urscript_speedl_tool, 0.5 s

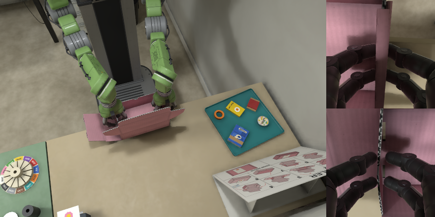R -198 983 482, 1 100 -3, 94 0 33, 9, tips 19 -11 145, 18 14 146, -18 12 145, -18 -13 145. L 12 1013 555, 0 100 0, 94 0 33, 4, tips 19 11 143, 18 -9 142, -18 -10 142, -18 10 143. Base. Camera 1826, 1 88 48, 100 -1 0

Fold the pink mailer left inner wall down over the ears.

speedl(in_tool([-0.003, -0.116, -0.128, -0.20, 0.05, 0.00]), a=5) # right
rq_move(201) # right
set_thumb([0.000, -0.007, 0.001]) # right
set_index([0.000, 0.005, 0.001]) # right
set_middle([0.000, 0.006, 0.001]) # right
set_ring([0.000, -0.006, 0.001]) # right
speedl(in_tool([0.000, 0.002, 0.009, 0.00, 0.00, 0.00]), a=5) # left
rq_move(255) # left
set_thumb([0.000, -0.002, 0.002]) # left
set_index([0.000, -0.002, 0.006]) # left
set_middle([0.000, 0.000, 0.005]) # left
set_ring([0.000, -0.001, 0.002]) # left
set_base([0.000, 0.000, 0.000])
